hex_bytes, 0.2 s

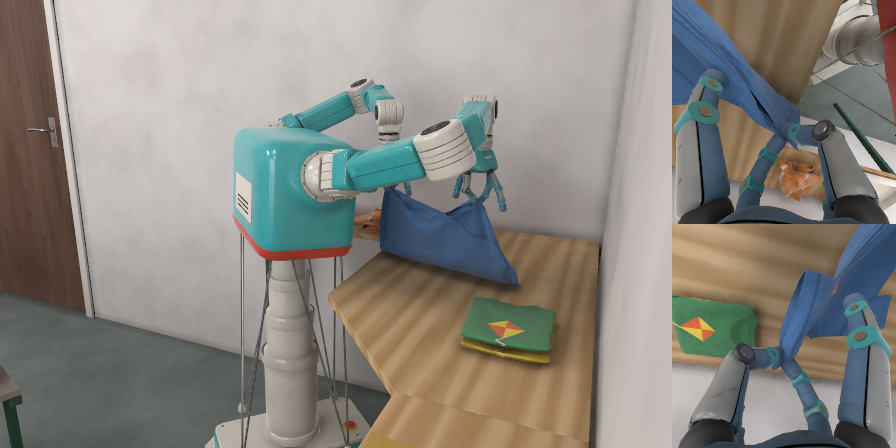R 338 312 1273, 6 100 3, 85 -7 52, 0, tips 0 -8 120, 76 0 122, 0 6 119, -76 0 122. L 153 340 1539, 4 100 2, -79 4 -61, 0, tips 0 7 120, 76 0 121, 0 -6 119, -75 0 122. Base. Camera 564, 0 28 96, 100 0 0

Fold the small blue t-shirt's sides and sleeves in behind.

7D377B6F4791815865FFF8008008008008008008008008008008008008107E973082280B8A7FFF800800800800800800800800800800800800800800800
